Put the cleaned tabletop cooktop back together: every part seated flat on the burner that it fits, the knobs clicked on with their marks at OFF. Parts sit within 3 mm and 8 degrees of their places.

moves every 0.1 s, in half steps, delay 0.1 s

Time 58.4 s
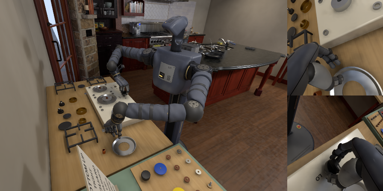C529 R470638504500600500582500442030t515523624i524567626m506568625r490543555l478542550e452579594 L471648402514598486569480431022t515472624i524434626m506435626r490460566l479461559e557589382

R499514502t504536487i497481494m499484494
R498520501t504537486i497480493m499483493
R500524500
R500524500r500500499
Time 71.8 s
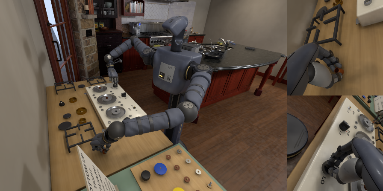C529 R446638543500600500548500412007t514535624i523557625m506557625r490543556l478542551e482561614 L457652380500600499587499450008t515466624i524443625m506444626r490460564l479461558e552592385

Li499506498r500500497
Lt500488496r500500497l500500498
Lr500500497l500500498
hold
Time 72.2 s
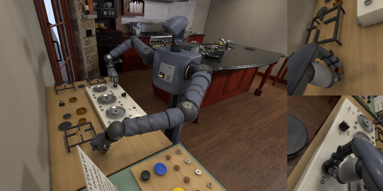C529 R446638543500600500548500412007t514535624i523558625m506558625r490543556l478542551e482560614 L457652380500600499587499450007t516465624i524443625m506444626r490460561l479460555e552592385

Lr500499497l500499498
hold
hold
L502500499r499499499l500499499
hold
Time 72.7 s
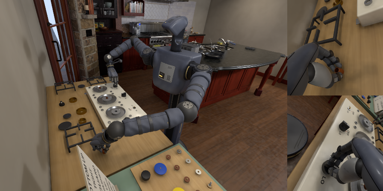C529 R446638543500600500548500412007t514536624i523558625m506558625r490543556l478542551e482560614 L457652380500600499587499450007t515465624i524443625m506444626r490459557l479460552e552592385

hold
Rt501508498i499496499m500496498 L503486503m499508496r500499499l500499499
Rt500499500i500499500m500499500 L504470513500504500500
R502496499500502500500t500499500i500501500m500501500 L506460542501514502500
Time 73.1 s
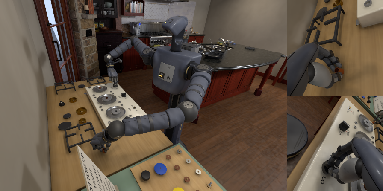C529 R446638543500600500548500412008t514535624i523558625m506558625r490543556l478542551e482560614 L457650380500600499587499450007t515465624i524443625m506444626r490458556l478458551e552591384

R500494500t500497500i500503500m500503500 L507462575501524502500
R501484502t500497500i500504500m500504500 L508464593500530500500e499480496
R495474497t500501500i500500499m500499500 L510466599501534498500e490478501
R472474483500502500500t500493500i500507500m500508500r500498503l500499503 L509466604502534499500t500486496i498506498m500508496r500499500
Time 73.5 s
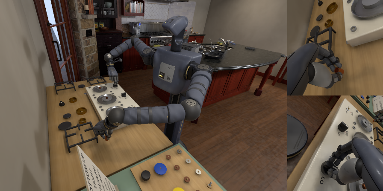C529 R446636543500600500547500412015t514532624i523561625m506561626r490543556l478542551e483560615 L459642396500600499576500435007t515465624i524443625m506444625r490458556l478458551e554588383

R445480468500506500500t501485500i500515500m500515500r500497504 L509468604500534500500
R423494455500510500500t501477500i500524501m500524500r500498506l501498506 L509470604500534500500t500485495i498507497
R412506448500512500500t500479500i500521500m500521500 L507474604502536499500t501484495m500509496
R408510447501512502500t500486500l500500503 L507478604502536499500e464492521
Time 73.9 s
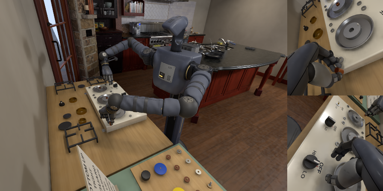C529 R434633536500600500542500409049t515515625i523579626m506579626r490540561l479540555e475564611 L461635418500600499557499418007t515465625i524443625m506444625r490457556l478458551e550585384

R408508447501512502500r500500502l500500502 L509482605502534499500i499507498e459492524
R410508447501514502500r500500502l500500502 L511490603500534500500e458498529
R410510447500514500500r500500502l501499502 L508500595500532500500e459504530
R410510447501512502500r500500502 L505508569502522499500e471506523
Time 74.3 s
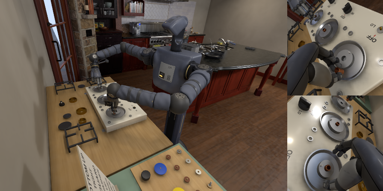C529 R414634524500600500534500406068t515505625i523588625m506588626r490541564l478539558e460573601 L462632441500600499534499406007t515465625i524443625m506444626r490457556l478458551e542584389

R410512449501512502500r500500502 L503514541502512499500t501484494m499510495
R410512447501514502500 L503508518502506499500
R412516446501512502500 Lt501483494
R412524448501512502500e453526416 L501500498500500500500
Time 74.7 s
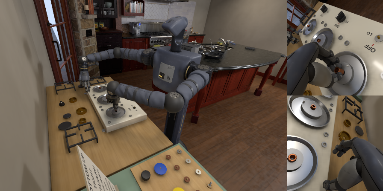C529 R393638511501600500524500403068t515505625i523588625m506588626r490540566l479539559e445584582 L463634449500600500526500403006t515465624i524443625m506444625r490457556l478458551e538585393

R413532452501512502500 L499500498
R417536455501512502500
R424536459501510502500
R443528468501508502500
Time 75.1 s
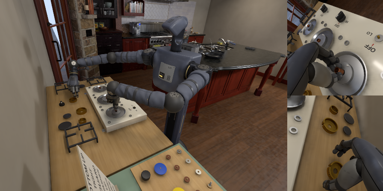C529 R378644502501600500516500401068t515505625i523588625m506588626r490540566l479539559e438588567 L463634448500600500526500403006t515465624i524443625m506444626r490457556l478458551e538585393

R464518477501506504500
R483508490
hold
hold
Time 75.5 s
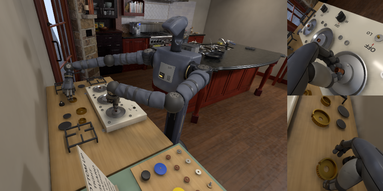C529 R371647498500600501513500401068t515505625i523588625m506588626r490540566l479539559e435591553 L463634448500600500526500403006t515465624i524443625m506444626r490457556l478458551e538585393

hold
hold
hold
R500514500498500501500 L500508500t500484495i498508497m500511494
R500526500t500503500i500496500m500496500 L498518501
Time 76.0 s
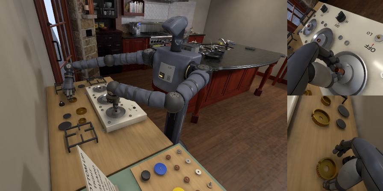C529 R371647498500600501513501401068t515505625i523588625m506588626r490540566l479539559e435591554 L463634448500600500526500403006t515465624i524443625m506444626r490457556l478458551e538585393

R499532498t500504500i500495500m500495500 L498522501
R498528499i500495500m500495500 L499518498
R500518500t500504500i500495500m500495500 L501516498
Rt500504500i500495500m500495500
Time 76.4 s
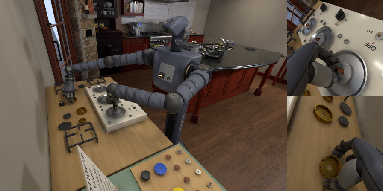C529 R370653498500600500513500401060t515508625i523583625m506584626r490540566l479539559e435593552 L462637449500600500526500403007t514466625i524444625m507444625r490457556l478458551e538587393

Rt500504500i500495500m500494500 L502502499
Rt500504500i500495500m500494500
Rt500499500i501500500m500499500
Rt500507500i500498500m500497499r500500499
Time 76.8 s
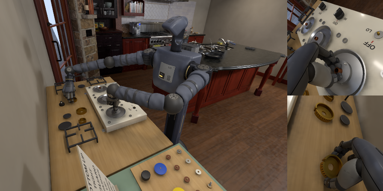C529 R371654498500600500513500401054t515510625i524579625m506578626r490540566l479539559e435594552 L462638448500600500526500403007t514466625i524444625m507444625r490457556l478458551e538588393

Rt501514498i500495499m500495498r500500497l500500498
Rt501519498i499492499m500492498 Lt502482494i498506498m499510495
R501496498m500492498r500500497l501500497 Lt501486496i499504499m499508497
R503484497t501518498i499490499m500489498r500500497 Lt500495499i500502500m500503499
R510470493500498500500l501501497 Lt500501500i501500500m500499500
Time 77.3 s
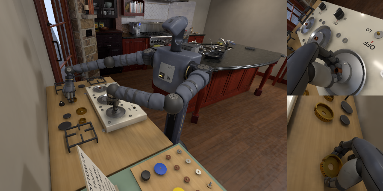C529 R371654498500600500513500401051t515513624i524579625m506578625r490540563l479539557e435594552 L462638448500600500526500403007t514466625i524444625m506444625r490457556l478458551e538588393

R538460479500494500500r500500497e504480543 L502502499500498500500t500503500i500498499m500498499
R567456464500492500500m500490498r500500497l500500498e509478560 L501500498t500504500i500497499m500497499
R585458455500490500500l500500498e513480559 L501488498500500500500t500505500i500496500m500497500
R590460450500490500500r500501497l500500498 L505474495t500505500i500496500m500495500r500501502l500501502
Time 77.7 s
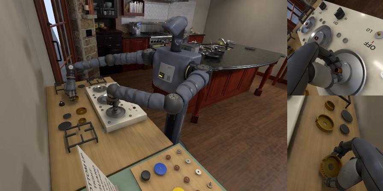C529 R378647494500600500517500401050t515512625i524578625m506577626r491540560l479540554e436590560 L462638448500600500527500404011t514468625i524442625m506441625r490457556l478458551e538587393

R591466447499490498500 L516466475500494500500t501510499i499488500m500488500r500503504
R592468449499488498500 L531466448500488500500t501516500i499481500m500481500r500502506l501502506
R593472448500488500500t501519497r499501499l500501499 L543474425500482500500t501522499i500475500m500476500r500501504l500501503
R595474448500490500500 L550484413500478500500t500523500i500476500m500476500r500500502l501502504e581484448
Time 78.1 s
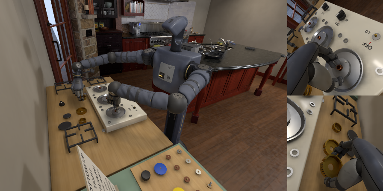C529 R397640484500600500524500403050t515512625i524578625m506577626r491541557l479540552e438588567 L465632443500600500531500405034t515478624i524430625m506429625r490460560l478459554e543585389

R595480448499490498500e497490497 L553488410500476500500r500500502l501501503
R593484448499488498500r500501499l500501499 L553488410502478499500t500508500l501501503
R595488446498488501500 L551488410500478500500r500500502
R595494446500488500500 L551490410499478498500r500500502l500500501
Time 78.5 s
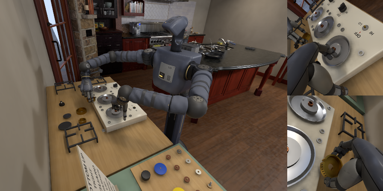C529 R417635473500600500532500405050t515512624i524578625m506577626r490542556l479541551e438586567 L476629424500600500546500411079t515500624i524406625m506406625r490460563l479461558e560582379

R595494446499488498500 L550488413499478498500r500500502l500500501
R595494446499488498500 L548490420500480500500r500500502
R595494448500488500500e488502458 L537492440500484500500e552492492
R595494448500488500500e488500449 L523496462500490500500e532490495
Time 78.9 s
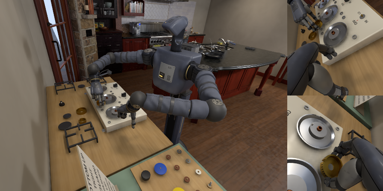C529 R438634462500600500540500408050t515512624i524578625m506577626r490542556l478541551e436588561 L487627406500600500560500420080t515501624i524406625m506406625r490460565l479461559e577582375

R592494449500490500500 L510498483
R584498453499490498500
R563502465499492498500
R540508478500496500500
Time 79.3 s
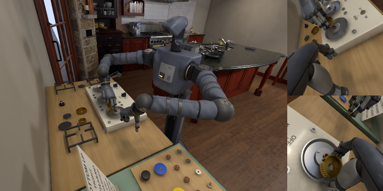C529 R459633450500600500548500412050t515512624i524578625m506577626r490542556l478541551e434589547 L490626401500600500563500422080t515501624i524406625m506406625r490460566l479461560e582580374

R518506491
hold
hold
hold
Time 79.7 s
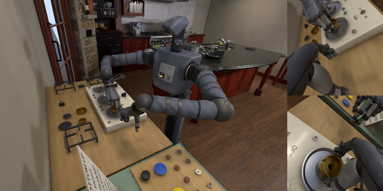C529 R463635448500600500549501413050t515512624i524578625m506577626r490542556l478541551e434590545 L490626401500600500563500422080t515501624i524406625m506406625r490460566l479461560e582580374

hold
R500506500
R498514501
R499516502
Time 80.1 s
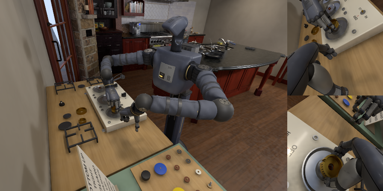C529 R462636448500600500549500413050t515512624i524578625m506577626r490542556l478541551e434590545 L490626401500600500563500422080t515501624i524406625m506406625r490460566l479461560e582580374

R500514500
R500508500
hold
hold
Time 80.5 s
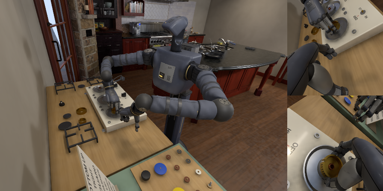C529 R462638448500600500549500413050t515512624i524578625m506577626r490542556l478541551e434591546 L490626401500600500563500422080t515501624i524406625m506406625r490460566l479461560e582580374

Rt501510500i499495500m500495499
Rt501500500i500499500m500499500
R502500499500498500500t500498500i500501500m500502500
R502498499t500498500i500503500m500503500
R500486500500500500500t499497500i500504500m500504500
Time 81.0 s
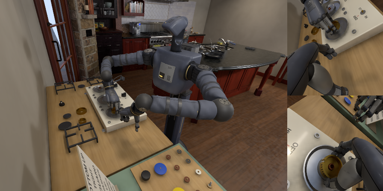C529 R462638448500600500550500413054t516509625i524579626m506579626r490542556l478541551e434592546 L490626401500600500563500422080t515501624i524406625m506406625r490460566l479461560e582580374

R496472499t500494500i500508500m500509500r500499502l500499501
R474464495i500508500m500509500r500497503l500498505
R447468490t500504500i500499500m500500499r500498510l501498509
R421488485500498500500t500507500i500495500m500493499r500499508l501499507e497488490
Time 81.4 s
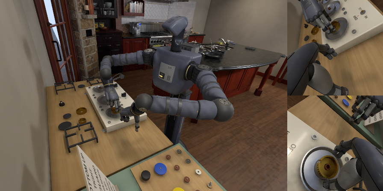C529 R460633448500600500549500413066t515505625i524586626m506586626r490541557l478540552e434590545 L490626401500600500563500422080t515501624i524406625m506406625r490460566l479461560e582580374

R403510482t500503500i500498500m500497500r500500506
R395522480500498500500t500502500i500499500m500499500l500500501
R395528480500498500500t500509499i499496499m500496499r500500499l500500499
R396530480500498500500t500502500i500499500m500498500r500501500l500500501
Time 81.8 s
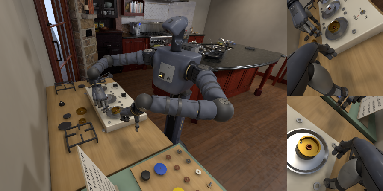C529 R441634444500600500550500414058t515510625i524583626m506583625r490540566l479539559e434589541 L490626401500600500563500422080t515501624i524406625m506406625r490460566l479461560e582580374

R399532481t500508499i500495499m500496499r500501499l500500499
R403540482501498502500t499496500i500502500m500503500r500500501l500500501
R412546483
R438540487
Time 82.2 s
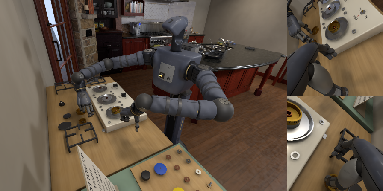C529 R420641439501600500552500414048t515516624i524579625m506579625r490541565l478539559e435593530 L490626401500600500563500422080t515501624i524406625m506406625r490460566l479461560e582580374

R463530494499500502500t500498500
R483516499
hold
R500500500500500500500
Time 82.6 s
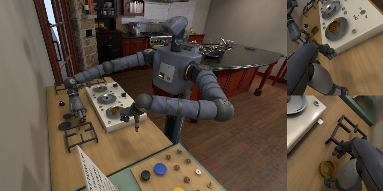C529 R410648438500600500552500415056t515511624i523582625m506582625r490540566l478539560e437595522 L490626401500600500563500422080t515501624i524406625m506406625r490460566l479461560e582580374

hold
hold
R500512500
R500524500501500502500t500505500i500496500m500496500e501502498
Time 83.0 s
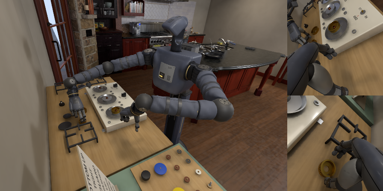C529 R410648437500600500552500415056t515511624i523582625m506582625r490540566l478539560e437595522 L490626401500600500563500422080t515501624i524406625m506406625r490460566l479461560e582580374

R500530500i500495500
R500526500t500505500m500495500
R500518500t500504500i500495500m500496500
Rt500504500i500496500m500496500
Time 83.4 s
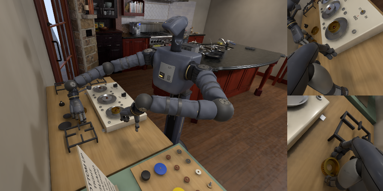C529 R410653437499600500552500415047t515516624i523578625m506579625r490540566l478539560e437596521 L490626401500600500563500422080t515501624i524406625m506406625r490460566l479461560e582580374

Rt500504500i500496500m500496500
Rt500499500i500501500m500496500
Ri500501500m500496500
Rt500503500i500499500m500500501
Rt501511499i500495500m500498500r500500498l501500498
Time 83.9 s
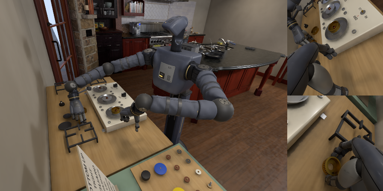C529 R410654437499600500552500415043t515516624i523576625m506573625r490540566l478539560e437597521 L490626401500600500563500422080t515501624i524406625m506406625r490460566l479461560e582580374

Rt501518497i500492499m500495498r500500497
Rt501518496i499491498m500493497l501500497
Rt501518496i499489498m500491497r500500497l501500497
R500496500r500500497
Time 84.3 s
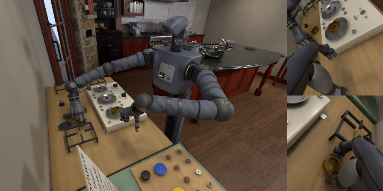C529 R410654437499600500552500415039t515520624i524574625m506573625r490540563l479539557e437597521 L490626401500600500563500422080t515501624i524406625m506406625r490460566l479461560e582580374

R501484504500502500500r500500497l500500498
R501470510500508500500r500500497l500500498
R501462533500524500500
R504458557500542500500r500501497l500501498
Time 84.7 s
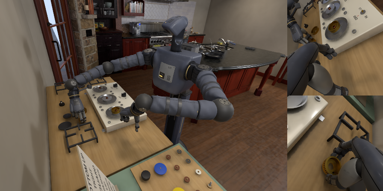C529 R410649440499600500545501411039t515520624i524574625m507573625r491540559l479539554e436595528 L490626401500600500563500422080t515501624i524406625m506406625r490460566l479461560e582580374

R506462573500552500500
R507464575498556501500
R510470572499556498500t502517496r499501499l500501498e507466610
R510474570499556498500 L501500498
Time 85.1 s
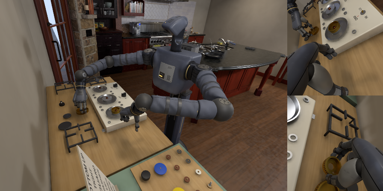C529 R411642456499600500507500400039t515520624i524574625m507573625r490541557l479540552e435590554 L490626401500600500563500422080t515501624i524406625m506406625r490460566l479461560e582580374

R510476572499556498500
R508480573499556498500r500501499l500501499
R508482573499556498500
R506486573500558500500
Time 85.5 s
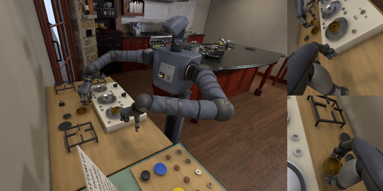C529 R412638469499600500471500404039t515520624i524574625m507573625r490542556l478542551e438585568 L490626401500600500563500422080t515501624i524406625m506406625r490460566l479461560e582580374

R507488575500558500500 L500500500
R506490573499556498500
R508492571499556498500
R506492571501558498500
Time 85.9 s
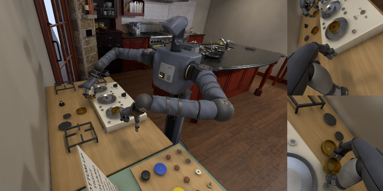C529 R414635487500600499431499427039t515520624i524574625m507573625r490542556l478542551e446581585 L490626401500600500563500422080t515501624i524406625m506406625r490460566l479461560e582580374

R506492573502558499500t503518497r500501500
R506494573500556500500
R508496573500556500500
R506496573502556499500
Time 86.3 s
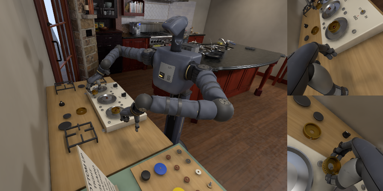C529 R415634501499600499410499457039t516519624i524574625m507573625r490543556l478542551e450579591 L490626401500600500563500422080t515501624i524406625m506406625r490460566l479461560e582580374

R506496573502556499500
R506496573499556498500
R506496573499556498500
R507498569502554499500
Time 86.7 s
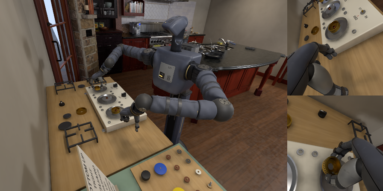C529 R416633516500600499400500497039t516519625i524574625m507573625r490543556l478542551e455576597 L490626401500600500563500422080t515501624i524406625m506406625r490460566l479461560e582580374

R507502552502540499500
R503508532500526500500
R500506515
R501502504502504499500
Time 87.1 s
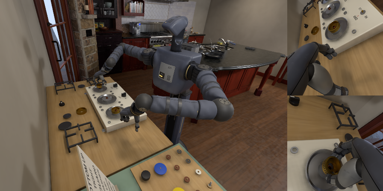C529 R417634527499600499403500524039t516519625i524574625m507573625r490543556l478542551e458575600 L490626401500600500563500422080t515501624i524406625m506406625r490460566l479461560e582580374

hold
hold
R502508499
R504514499500502500500
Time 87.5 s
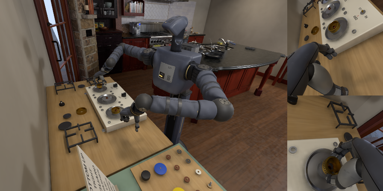C529 R417634527500600500403500524039t516519625i524574625m507573625r490543556l478542551e458575599 L490626401500600500563500422080t515501624i524406625m506406625r490460566l479461560e582580374

R504518499
R500516500
R500510500
hold
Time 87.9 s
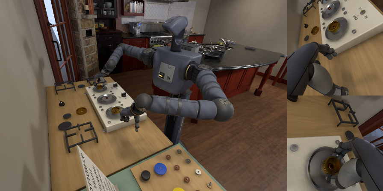C529 R417638526500600500403500525039t516520625i524574625m507573625r490543556l478542551e457575599 L490626401500600500563500422080t515501624i524406625m506406625r490460566l479461560e582580374

hold
hold
R500502500t501514498i499493499m500494499
Rt500505500i500497500m500498500
R500500500500498500500t500499500i500501500m500501500
